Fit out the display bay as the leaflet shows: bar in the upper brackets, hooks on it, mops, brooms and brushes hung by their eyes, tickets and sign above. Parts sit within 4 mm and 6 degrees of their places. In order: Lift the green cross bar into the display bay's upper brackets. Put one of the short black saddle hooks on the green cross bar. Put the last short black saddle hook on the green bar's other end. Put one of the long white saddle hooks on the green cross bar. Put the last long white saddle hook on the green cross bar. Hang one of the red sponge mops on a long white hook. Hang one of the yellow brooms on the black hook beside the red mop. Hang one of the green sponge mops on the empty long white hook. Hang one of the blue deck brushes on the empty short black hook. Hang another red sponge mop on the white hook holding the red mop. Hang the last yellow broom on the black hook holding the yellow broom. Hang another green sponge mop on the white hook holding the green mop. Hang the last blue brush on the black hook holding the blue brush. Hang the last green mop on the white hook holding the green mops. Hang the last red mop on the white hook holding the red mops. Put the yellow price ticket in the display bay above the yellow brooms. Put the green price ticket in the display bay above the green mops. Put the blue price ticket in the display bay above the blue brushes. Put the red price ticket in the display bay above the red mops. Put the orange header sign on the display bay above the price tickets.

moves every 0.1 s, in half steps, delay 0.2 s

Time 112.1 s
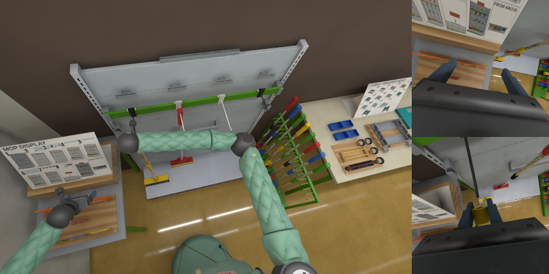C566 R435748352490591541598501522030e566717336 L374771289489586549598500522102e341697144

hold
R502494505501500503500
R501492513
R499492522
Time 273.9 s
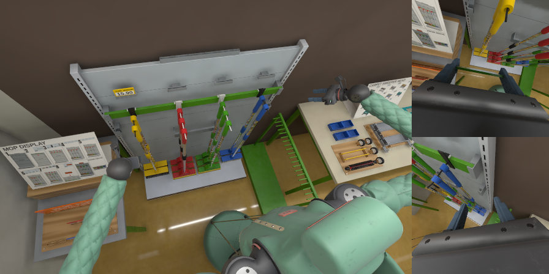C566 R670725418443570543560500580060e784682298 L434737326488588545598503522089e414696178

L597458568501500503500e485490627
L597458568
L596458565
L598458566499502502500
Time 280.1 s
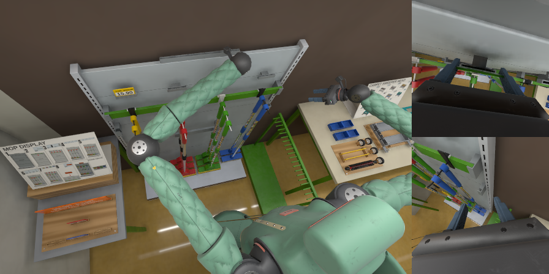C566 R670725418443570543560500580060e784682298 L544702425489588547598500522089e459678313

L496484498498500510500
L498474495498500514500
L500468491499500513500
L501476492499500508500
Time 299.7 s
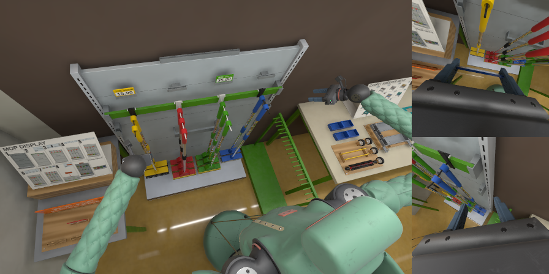C566 R670725418443570543560500580060e784682298 L449736331487588545598503522089e412697191

L609466560499500502500e491484636
L611466561
L613468562
L611468561502500501500
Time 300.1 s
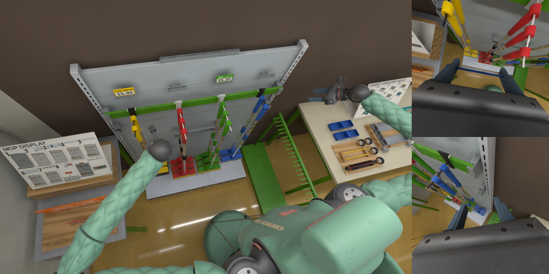C566 R670725418443570543560500580060e784681298 L473729344486588545597504522089e411694219

L611466561e529480651
L609464560e537476648
L608466557499502502500e545476645
L610466558e552472642
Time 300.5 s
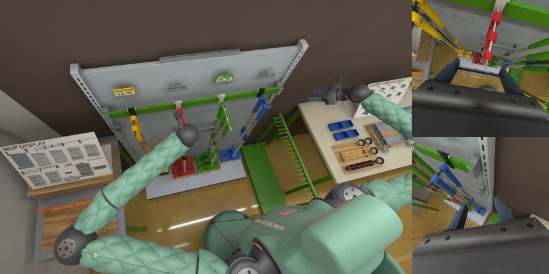C566 R670725418443570543560500580060e784681298 L497723358485588545597505522089e416690249

L613466560
L611464561502500501500
L609468560
L611466561501500503500e585472628
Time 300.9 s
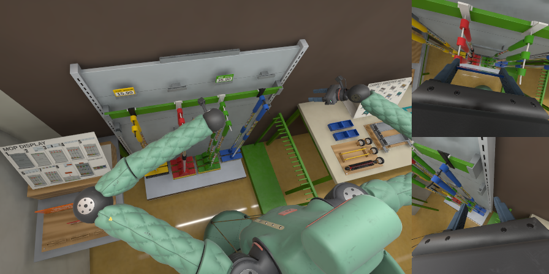C566 R671725418443570543560500580060e785682298 L521716370485588544597506522089e428684277

L609466560e586466615
L611464561e593468610
L610466558e598474603
L612464559500500500500
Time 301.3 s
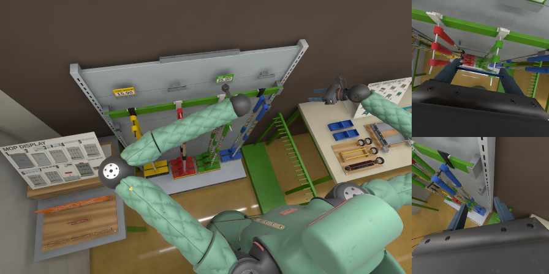C566 R670725418443570543560500580060e785681298 L544710384483588544597507522089e446677301

L611464561501500503500
L609466560
L611464561e618474579
L610466563e619472571
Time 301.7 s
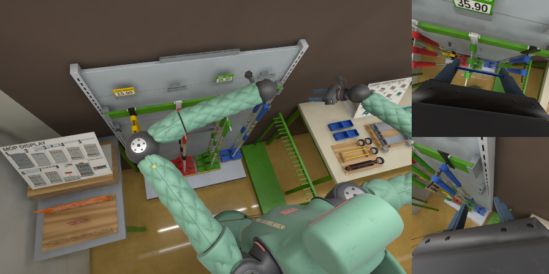C566 R671725418443570543560500580060e785681298 L565704395482588544597508522089e462673315

L606468567502502501500
L594474579
L580484595502500501500
L555494606e613500546
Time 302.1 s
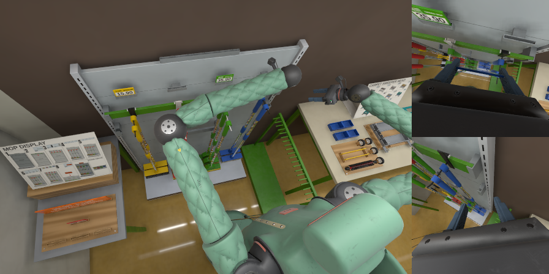C566 R671725418443570543560500580060e785681298 L591697411481588544597510522089e492666331

L535502603502500501500
L515504584
L504504554
L497500527
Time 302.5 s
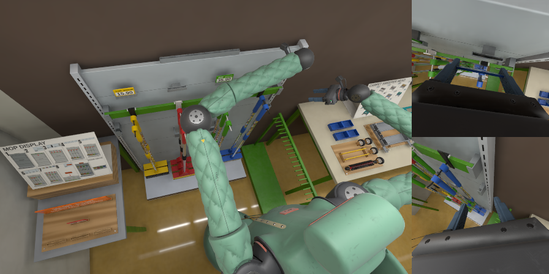C566 R671725418443570543560500580060e784681298 L603697433481588543597511522089e510666338

L496498509
hold
L499496497
hold
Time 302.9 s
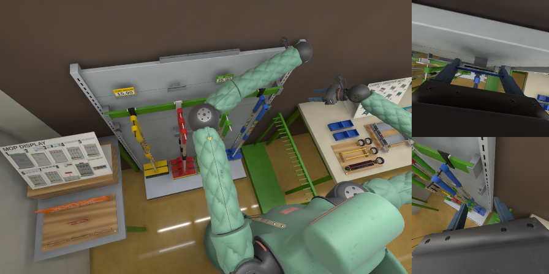C566 R670725418443570543560500580060e785681298 L603698438481588544597510522089e512667339

hold
hold
hold
hold
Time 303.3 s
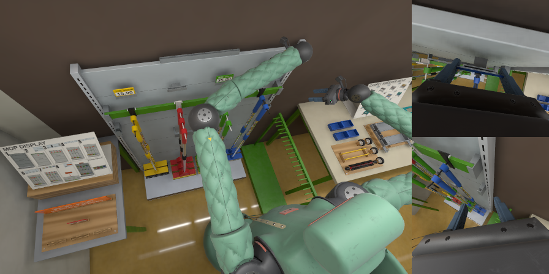C566 R671725418443570543560500580060e785681298 L604698439481588544597510522089e513667339

hold
L496496494
L494496493
hold
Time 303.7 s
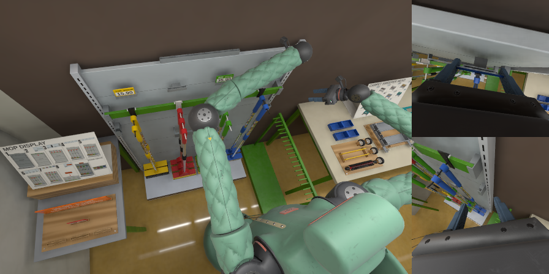C566 R670725418443570543560500580060e785681298 L603698439481588544597510522089e512667339

hold
hold
L500504496
L500510496498500499500
L498512495
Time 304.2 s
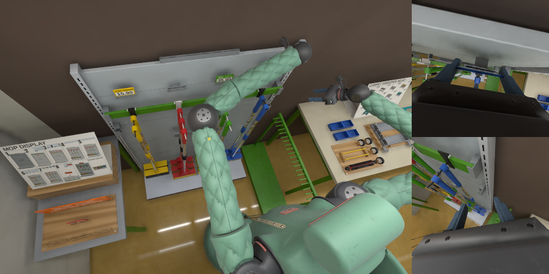C566 R670725418443570543560500580060e785681298 L603698438481588544597510522089e512667339

L498510495
L498508495
L500506496
L503506497
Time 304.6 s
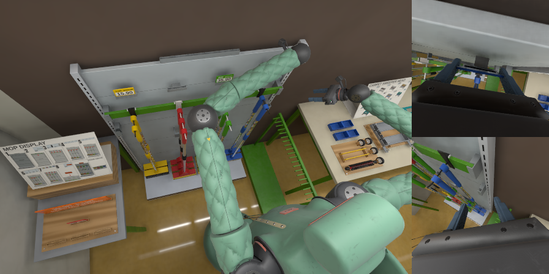C566 R670725418443570543560500580060e785681298 L603701438481588543597510522089e511669339

L507508499
L505512498500502496500
L501516498501502492500e501516503
L495522498501500492500e500522504
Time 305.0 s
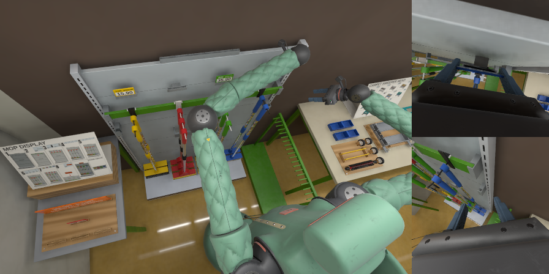C566 R670725417443570543560500580060e784681298 L603701438482588544597509522089e511670339

L495524498501500494500e502526505
L496526498499500497500
L496528498498500499500
hold
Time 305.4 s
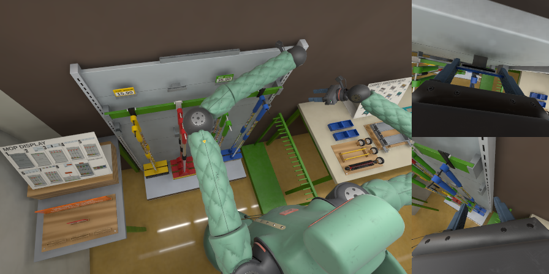C566 R670725417443570543560500580060e784681298 L603702438490588546598500522089e507673338

hold
hold
L498518499
L498506499496500500500
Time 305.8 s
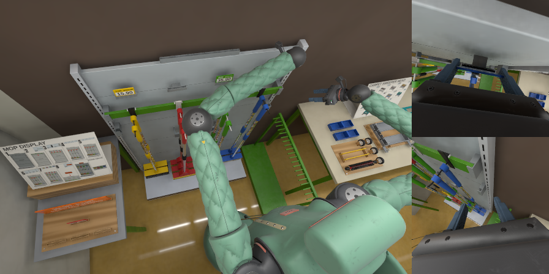C566 R671725417443570543560500580060e784681298 L603702438489587547598500522089e507673338

L498494499496500505500
L496484498498500510500
L498474495499500513500
L500470491497500512500
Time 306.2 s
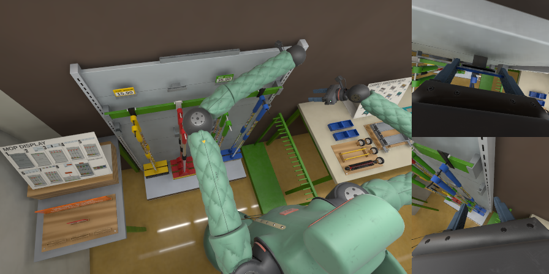C566 R670725418443570543560500580060e784682298 L603702439488589545598502522089e509671339

L500476491499500508500
L499486493500500504500
L497494497
hold
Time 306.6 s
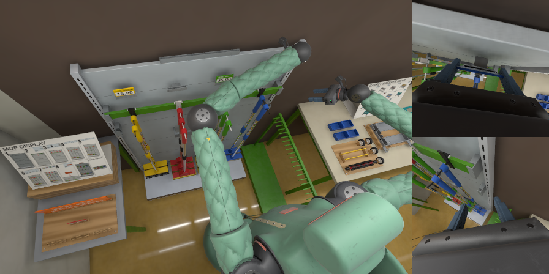C566 R671725417443570543560500580060e785681297 L603698438482588544597509522089e511667338

hold
hold
hold
hold
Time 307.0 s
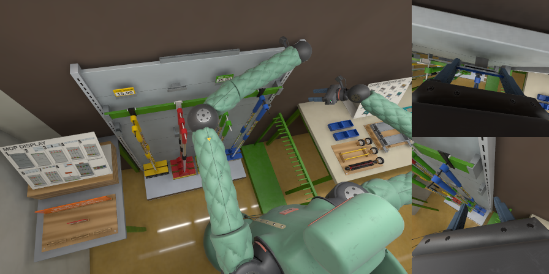C566 R670725418443570543560500580060e784681298 L603698438481588544597510522089e512667339

hold
hold
hold
hold
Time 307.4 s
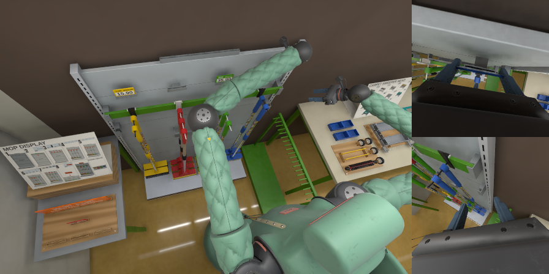C566 R671725418443570543560500580060e785681297 L603697438481588544597510522089e512667339

L499498497
hold
hold
hold
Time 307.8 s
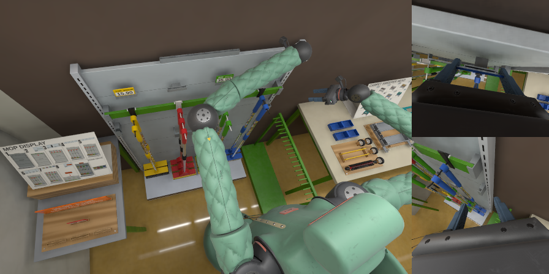C566 R670725418443570543560500580060e785681298 L603698438481588544597510522089e512667339

L499504493
L499512493
L500514496
L499510497
L499508497
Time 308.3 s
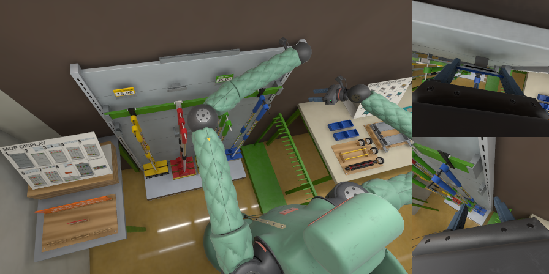C566 R670725418443570543560500580060e785681298 L603700438481588544597510522089e511669339

L500506496
L502506495e523504508
L506508496
L505512498499500497500
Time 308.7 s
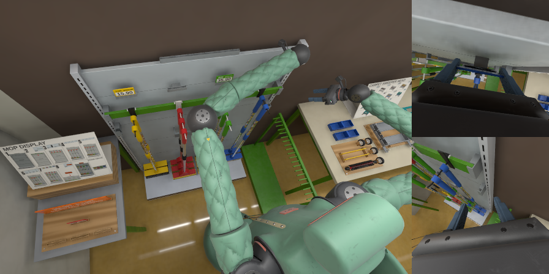C566 R670725418443570543560500580060e785681298 L603701438482588544597509522089e511669339

L501516498499500493500
L496520498500502491500
L495524498501502492500
L495526498500500496500
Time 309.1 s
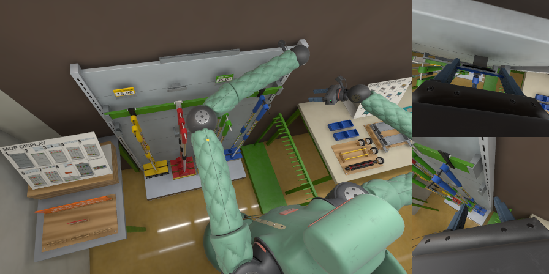C566 R670725417443570543560500580060e784681298 L603702438485588545597505522089e509671339

L497526497498500499500
L499528497
hold
L498528499
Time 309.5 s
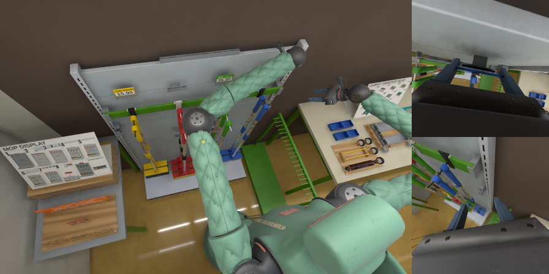C566 R671725417443570543560500580060e784681298 L603702438490588547598500522089e507673338

hold
hold
L498516499
L498504499496500500500
L498494499496500505500
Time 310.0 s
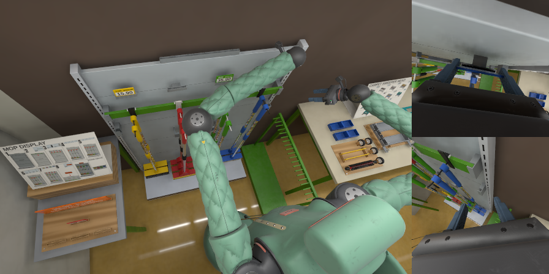C566 R671725418443570543560500580060e784681298 L603702438490588547598500522089e507673338

L497484497498500510500
L499474493498500514500
L500470491499500513500
L500476491499500508500
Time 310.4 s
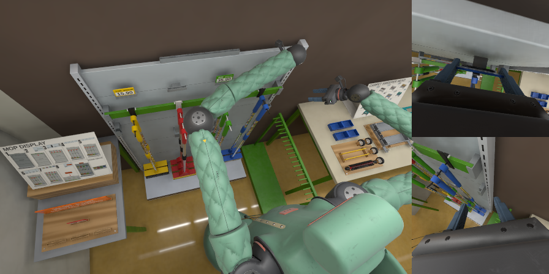C566 R670725418443570543560500580060e784682298 L603702439487589545598503522089e509672339

L498486495
L497494497
hold
hold
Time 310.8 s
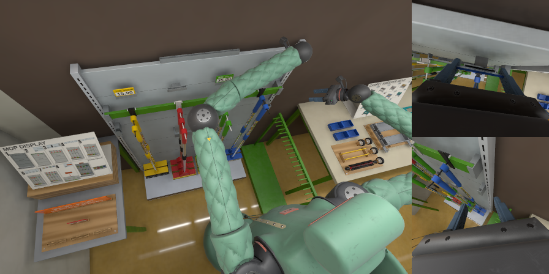C566 R671725417443570543560500580060e785681297 L603697438481588544597510521089e512667339

hold
hold
hold
hold
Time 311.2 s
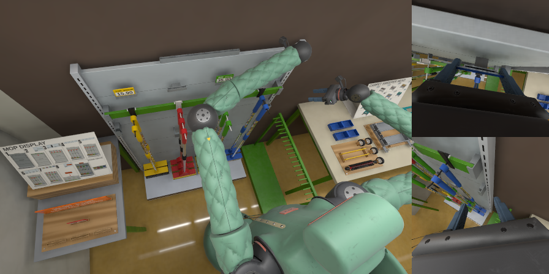C566 R670725418443570543560500580060e785681298 L603698438482588544597510521089e512667339

hold
L499506497500498500500e523504508
L498514499
L499514497502500501500
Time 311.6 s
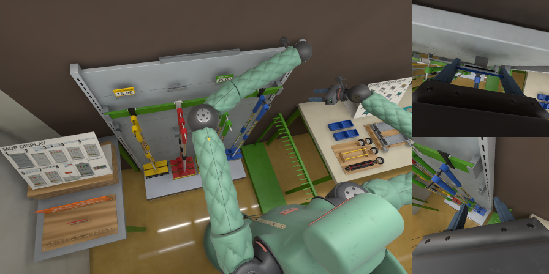C566 R671725418443570543560500580060e785681298 L603697438482588544597510521089e512667339

L498512495
L498508495
L500506496
L503506497
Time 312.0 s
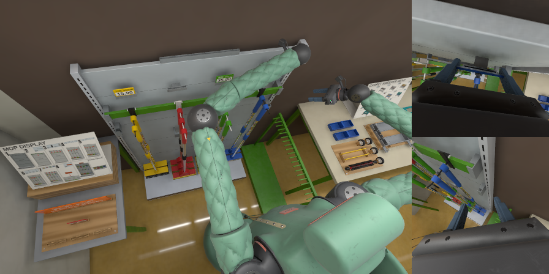C566 R670725418443570543560500580060e785681298 L603701438481588544597510522089e511668339

L505508498
L505512498499500497500
L501516498500500491500
L496522498500500491500
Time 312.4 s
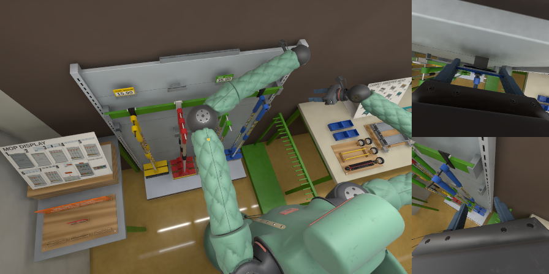C566 R670725417443570543560500580060e784681298 L603701438482587545597509522089e511669339

L495524498501500494500
L496526498500500496500
L496528498498502499500
L498528499
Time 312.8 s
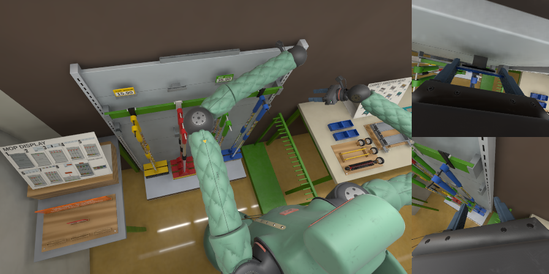C566 R670725417443570543560500580060e784681298 L603702438489588546597501523089e508673339

hold
hold
L498516499
L498506499
